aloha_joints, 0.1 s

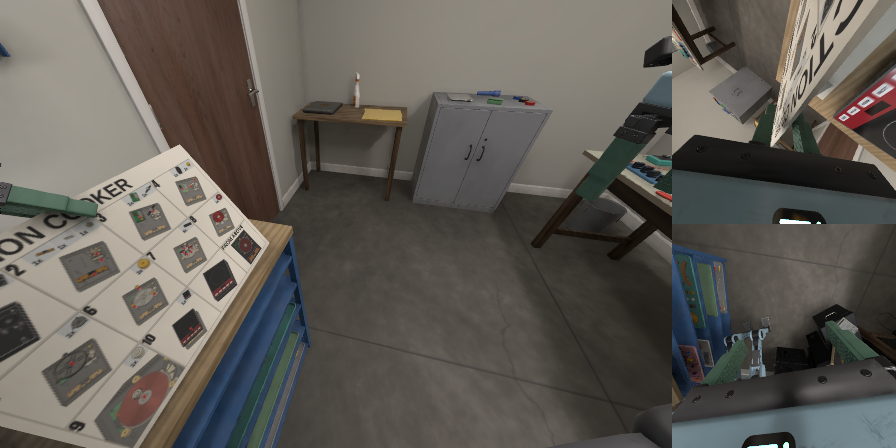R joints 25 128 17 103 130 -92 21, 402 -420 1155, 0 0 -100, 0 -100 0, 110. L joints 106 77 -54 110 -69 70 24, 505 321 1107, 44 -58 -69, 30 82 -49, 25. Torso joints 392. Base. Camera 203 -11 1304, 75 -10 -65, -13 -99 0
[1.855, 1.347, -0.935, 1.925, -1.199, 1.223, 0.426, 0.22, 0.429, 2.234, 0.305, 1.801, 2.265, -1.605, 0.368, 1.00, 0.392, 0.000, 0.000, 0.000]

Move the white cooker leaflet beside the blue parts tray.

[1.855, 1.348, -0.934, 1.926, -1.198, 1.224, 0.426, 0.00, 0.429, 2.234, 0.305, 1.801, 2.265, -1.605, 0.368, 1.00, 0.392, 0.000, 0.000, 0.001]
